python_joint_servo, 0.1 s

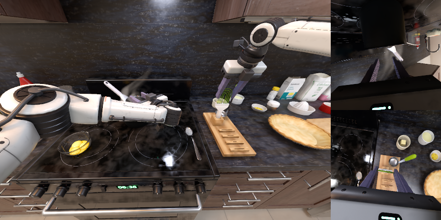R joints 126 47 -116 80 101 -79 34, 594 -339 192, 34 -4 -94, -9 -100 0, 58. L joints 98 -2 -113 77 28 -104 -66, 661 81 171, 83 53 -14, -54 84 0, 50. Torso joints 361. Base. Head -6 35. Camera 155 -8 433, 82 -8 -57, -10 -99 0
right.servo_j([2.197, 0.823, -2.022, 1.393, 1.771, -1.384, 0.597])
right.gripper.move(0.058)
left.servo_j([1.717, -0.038, -1.972, 1.352, 0.492, -1.811, -1.158])
left.gripper.move(0.050)
torso.move(0.361)
base.move(0.000, 0.000, 0.000)
head.move(-0.101, 0.610)

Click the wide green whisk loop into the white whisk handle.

right.servo_j([2.175, 0.822, -2.029, 1.389, 1.773, -1.375, 0.593])
right.gripper.move(0.048)
left.servo_j([1.715, -0.042, -1.973, 1.342, 0.493, -1.805, -1.163])
torso.move(0.360)
